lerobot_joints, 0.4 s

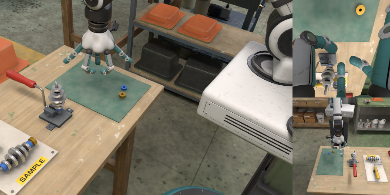R joints -14 36 108 0 36 -119, 555 125 145, 0 0 -100, -68 73 0, 35, tips 0 -26 132, 111 -36 131, 15 21 132, -15 21 132, -105 -34 136. Torso joints 815. Base. Camera 27 708 709, 37 -66 -65, -81 -57 12
{"j1.pos": -14.0, "j2.pos": 35.9, "j3.pos": 107.9, "j4.pos": 0.2, "j5.pos": 36.1, "j6.pos": -119.0, "grip.pos": 22, "thumb_x.pos": 0.0, "thumb_y.pos": -25.6, "thumb_z.pos": 132.2, "index_x.pos": 111.0, "index_y.pos": -36.0, "index_z.pos": 130.9, "middle_x.pos": 15.1, "middle_y.pos": 20.7, "middle_z.pos": 132.3, "ring_x.pos": -15.2, "ring_y.pos": 20.8, "ring_z.pos": 132.2, "little_x.pos": -104.6, "little_y.pos": -34.2, "little_z.pos": 136.3, "t1.pos": 815.2, "forward.pos": 0.0, "left.pos": 0.0, "turn_left.pos": 0.0}

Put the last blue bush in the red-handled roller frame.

{"j1.pos": -4.8, "j2.pos": 40.1, "j3.pos": 112.7, "j4.pos": -0.2, "j5.pos": 27.2, "j6.pos": -122.1, "grip.pos": 22, "thumb_x.pos": 0.0, "thumb_y.pos": -25.0, "thumb_z.pos": 132.2, "index_x.pos": 112.7, "index_y.pos": -36.4, "index_z.pos": 129.2, "middle_x.pos": 14.8, "middle_y.pos": 20.9, "middle_z.pos": 132.3, "ring_x.pos": -14.8, "ring_y.pos": 21.2, "ring_z.pos": 132.2, "little_x.pos": -109.1, "little_y.pos": -35.7, "little_z.pos": 131.8, "t1.pos": 815.2, "forward.pos": 0.1, "left.pos": 0.1, "turn_left.pos": 0.0}
